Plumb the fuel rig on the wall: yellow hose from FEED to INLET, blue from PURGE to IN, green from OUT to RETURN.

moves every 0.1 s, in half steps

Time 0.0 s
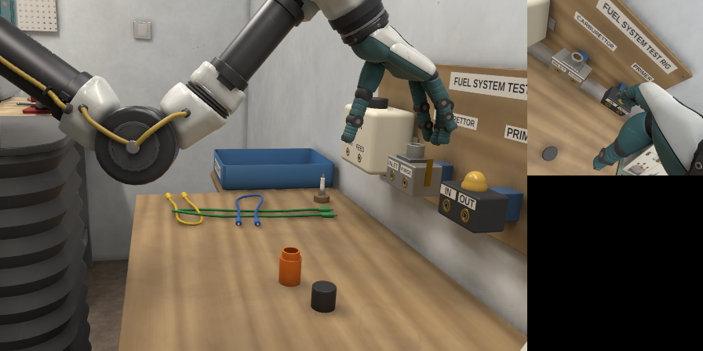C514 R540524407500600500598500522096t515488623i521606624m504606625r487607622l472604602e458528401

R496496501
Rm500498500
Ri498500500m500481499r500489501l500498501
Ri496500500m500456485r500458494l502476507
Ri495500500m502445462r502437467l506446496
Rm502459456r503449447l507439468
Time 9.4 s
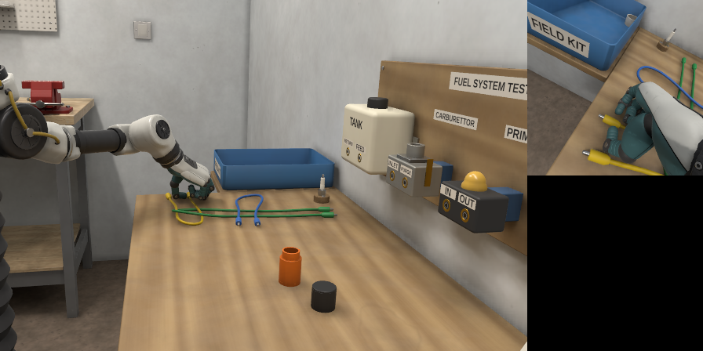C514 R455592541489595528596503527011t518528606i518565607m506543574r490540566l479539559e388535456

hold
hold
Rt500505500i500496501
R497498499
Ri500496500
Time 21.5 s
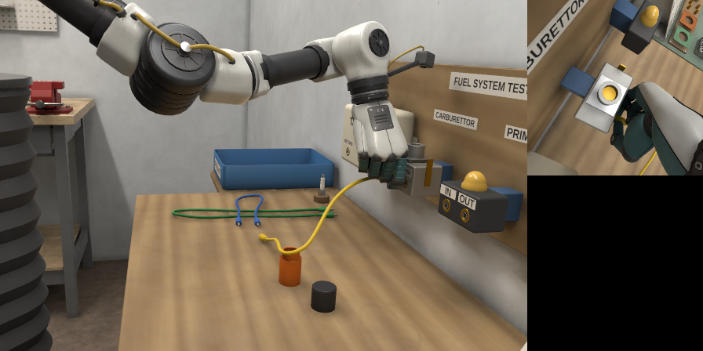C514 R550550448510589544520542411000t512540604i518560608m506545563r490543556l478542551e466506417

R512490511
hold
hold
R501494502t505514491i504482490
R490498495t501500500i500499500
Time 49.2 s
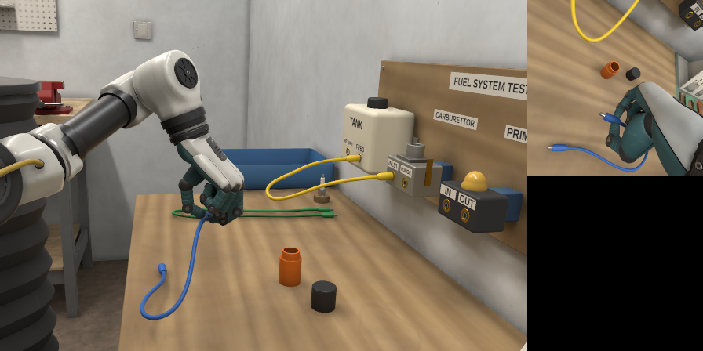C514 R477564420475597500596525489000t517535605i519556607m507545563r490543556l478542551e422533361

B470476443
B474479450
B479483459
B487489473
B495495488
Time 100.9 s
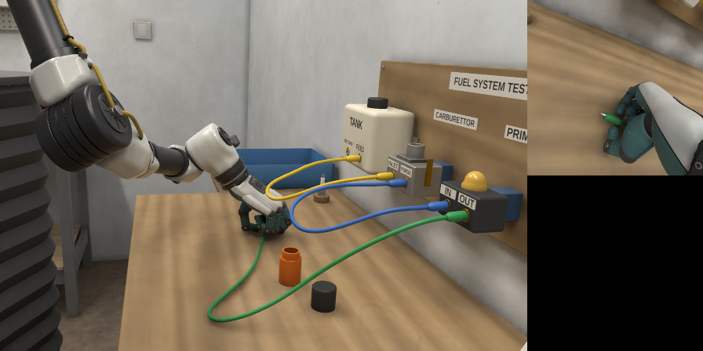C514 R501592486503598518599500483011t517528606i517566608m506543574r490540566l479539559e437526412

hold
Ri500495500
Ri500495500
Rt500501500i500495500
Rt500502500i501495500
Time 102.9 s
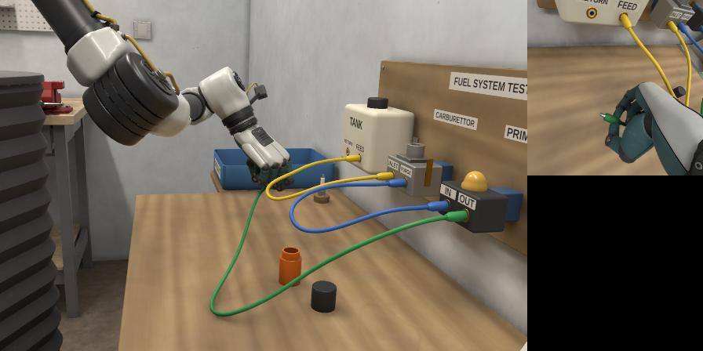C514 R503566487501597525580514442000t518535605i519556607m506544563r490541557l479541551e454515414

R522440507510558509500r500501499l500501499
R527444510510560509500
R533452510511560509500
R538458512511558509500
R544468510513552508500
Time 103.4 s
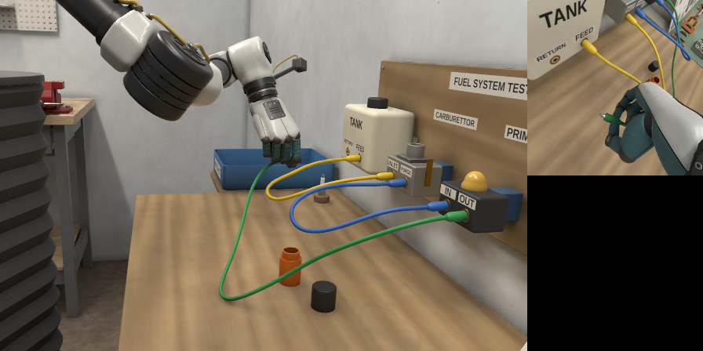C514 R510554489508595532541526413000t518535605i519556607m506544563r490542556l478542551e464508423

R544476510513546506500
R536484507510532505500
R525490506508520504500
R511494502504510501500
R503496501
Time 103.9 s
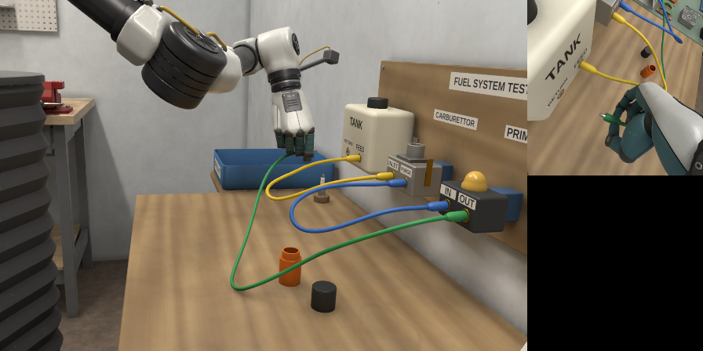C514 R519551491512592536517534408000t518535605i519556607m506544563r490542556l478542551e467505428

hold
hold
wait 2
R496498499
hold
hold
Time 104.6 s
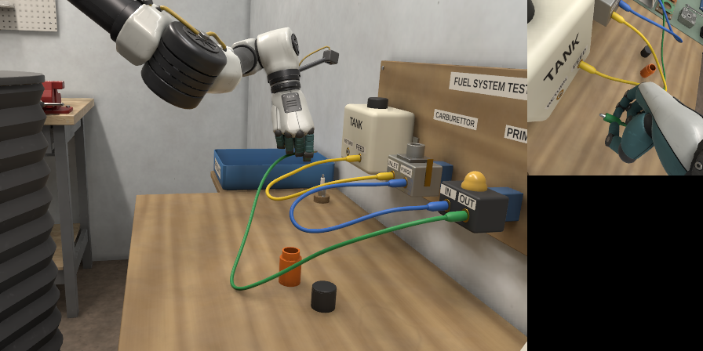C514 R519551491513592536517534408000t518535605i519556607m506544563r490542556l478542551e467505428

hold
R532496506499504503500
R561496513499506503500
R567498515499506504500
R551498512499504503500
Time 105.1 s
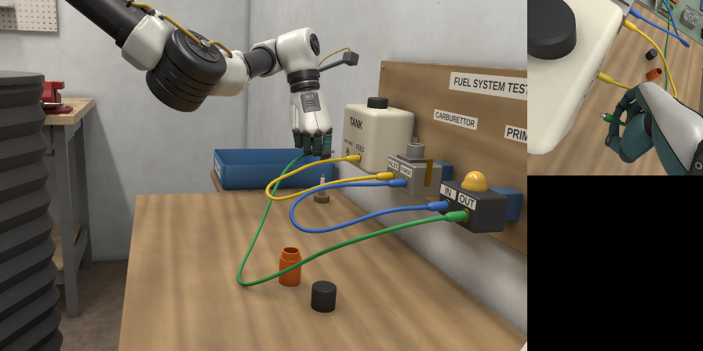C514 R528551493512593536513534407000t518535605i519556608m506544563r490542556l478542551e467507437

R534496507
R525494504
R516496503
R511496502
R509496501
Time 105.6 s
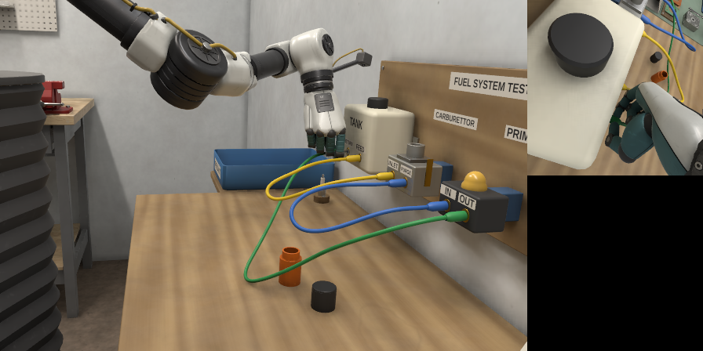C514 R535551494512593535512534407000t518535605i519556608m506544563r490542556l478542551e466507446

R507496502
R508494504
R508494506
hold
hold
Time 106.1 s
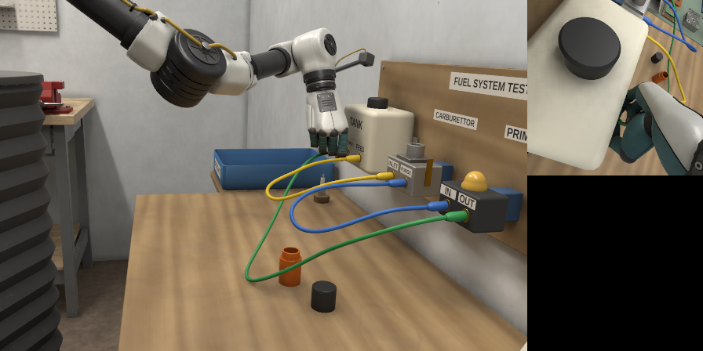C514 R536551495512593535512534407000t517535605i519556608m506544563r490542556l478542551e466507448

hold
R508492506t505521487i504479485r500501500
R514492510t505523485i505478483
R519490512t506524484i505477482m500501500
R524488515
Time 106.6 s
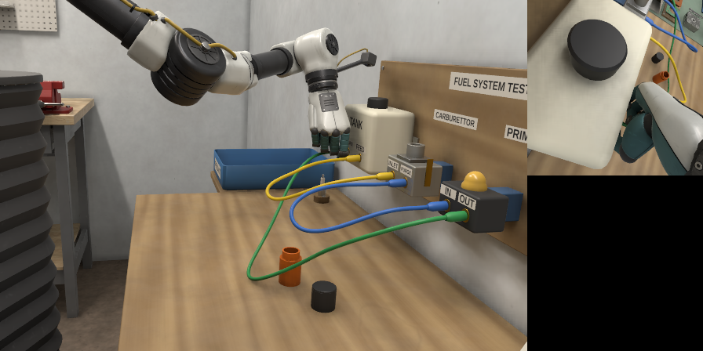C514 R537551495511593535512534407000t516536605i519557608m506545563r490543556l478542551e466506451

R527486516t505523484i506476482
R530486519
Rt506523485
hold
R513490514
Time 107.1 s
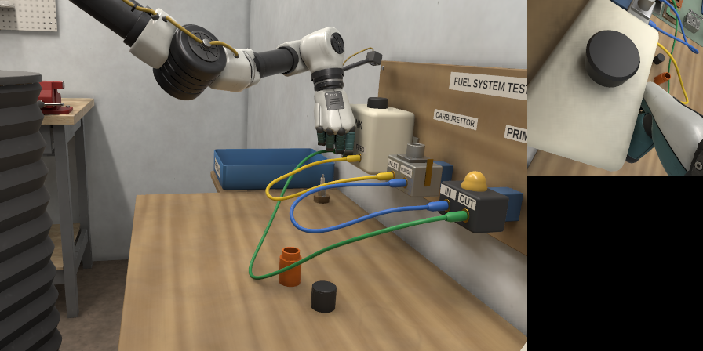C514 R539550496511593535511533406000t513538604i518559608m506545563r490543556l478542551e466505456

hold
hold
hold
hold
R499496503t505513492i504482490
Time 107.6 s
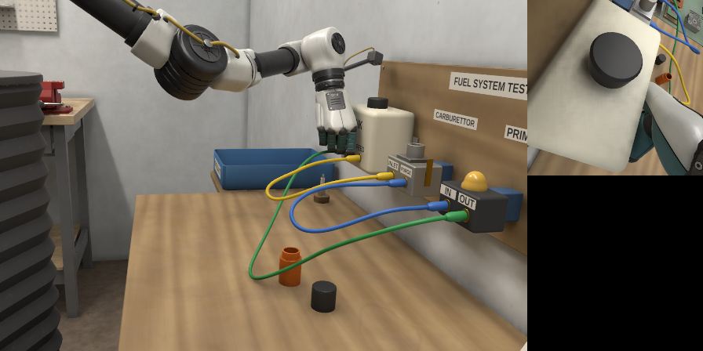C514 R540550496512593535511534407000t513539604i518559608m506545563r490543556l478542551e466505456

R491500492501498497500t501502499i501496499
R483504489503492490500t500498500i500501500
R475504489504488482500t499497500i499504500
R466504488504486475500t500494500i499506499m500499502r500499501l500499501
R464506487505486477500t502493501i499506499m500499505r500499502
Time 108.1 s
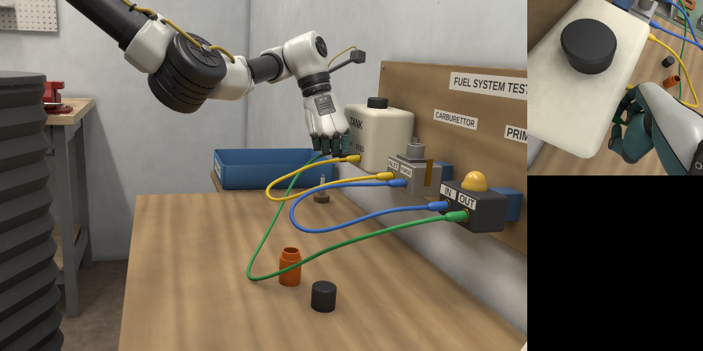C514 R537551496520590538522534408004t513534605i518561608m506545563r490543556l478542551e466508442

R475502488503490484500t503495501i499506499m500500506r500498506l500499504
Rt503498501i499505500m500500506r500499504l501497505
Rt502500501m500500506l501498506
Rm500499505r500498503
Rt501501500r500498503l500501503
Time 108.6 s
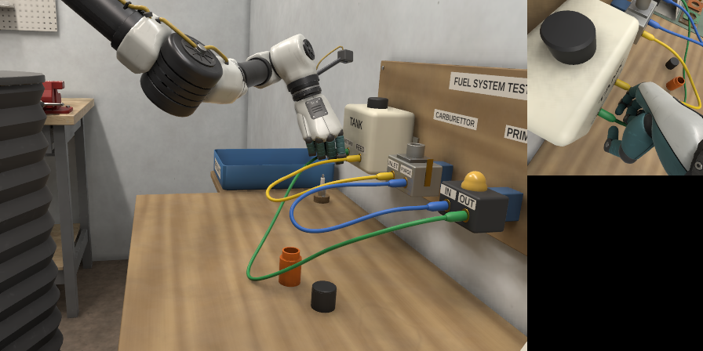C514 R535552495524588540528533410010t517529607i518565607m506544573r490540563l479539558e465508435

R499498496r500499503l500500502
R508496497497504503500
R516496503492508507500i500502501r500501501
R521494505491510510500r500501501
R523494507492508509500i500501501r500501501
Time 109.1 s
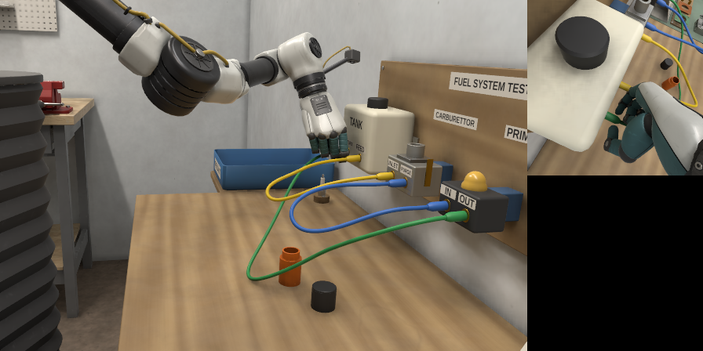C514 R537551495523591535522530407010t517530606i517566608m506544574r490540565l478539559e464510443

R514498504496504506500
R506500500497500503500
hold
hold
Rt500504500i500495500
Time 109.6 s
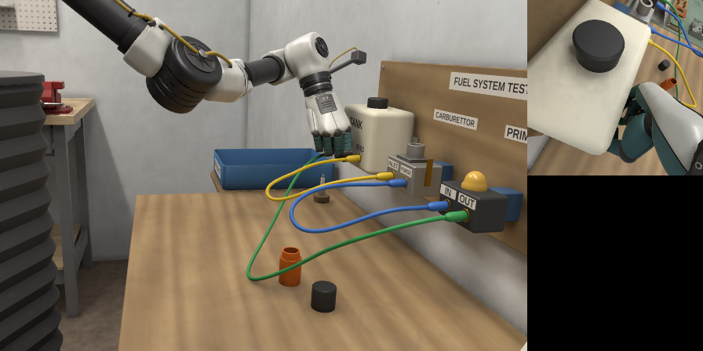C514 R539551496521592532520528406009t517530606i517565608m506544574r490540566l478539559e464509449

Ri501495500
Ri501494499
Rt500502500i501494499
R497496499t501500500i500495500
Rt501502498i501495498
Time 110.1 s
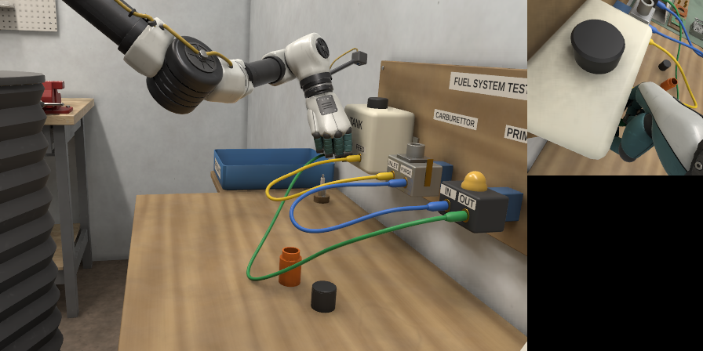C514 R539552495521592533520529406003t517533607i518558609m506544574r490540566l478539559e464509449

Rt501509494i502491493m500500497r500500497l501501498
Rt502515491i503486489
Ri503487491m500500497r500500497l501501497
R496494499t502515493i503485492m500500497r500500497
R493492498m500500497l500500498
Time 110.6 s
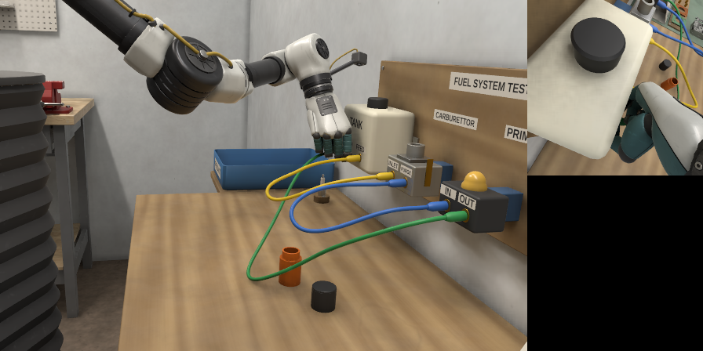C514 R539552496521592533520529406000t518536605i519557607m507544569r491540562l479540556e464509448

R491494499m500500497r500500497l500500498
R491494499i503484491m500500497l500500498
R491496499i503484490m500500497r500500497l500501498
hold
R491496499t501514492m500500497r499501498l500501498
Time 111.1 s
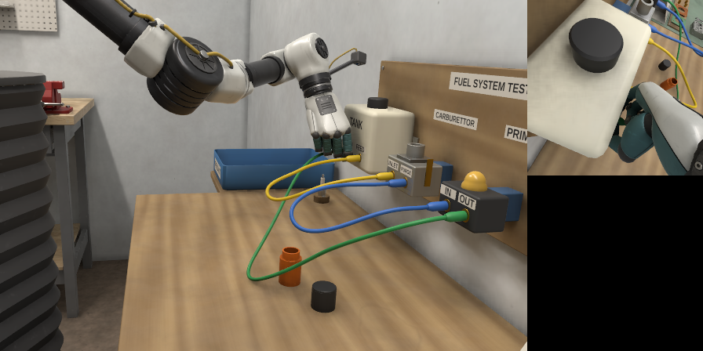C514 R538552496521592533520529406000t519536605i520557608m507544565r491540558l479541553e464509448

hold
hold
R496496499t500508496i501491495
Rt500501500i500499500m500500501l500500501
R491494499t500498500i500502500r501500501
R483494500t500496501i500503499
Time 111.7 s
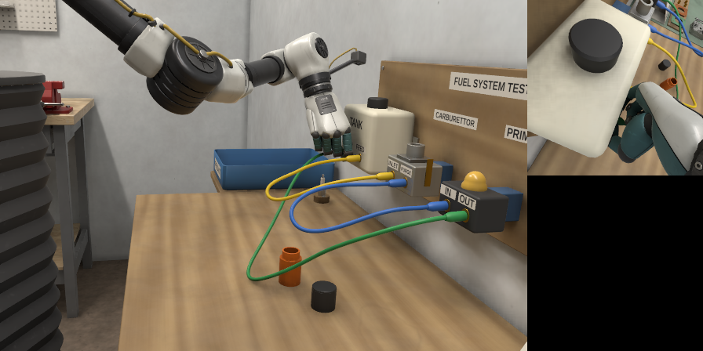C514 R538551496521592533520529406002t519535606i520559609m507544564r490541557l478541553e464509448

R478490497t499491500i499509499m500500503r500500502l500500501
R475484496t497485500i498520498m500500506r499500503l500500502
R477480493500498500500t496486501i496520498m500500506r499500504l501497503
R478478493497494499500t498491500i497510499m500500506r500500504l501498503
R468468494497484497500i499500500m500500504r500501503l501499504
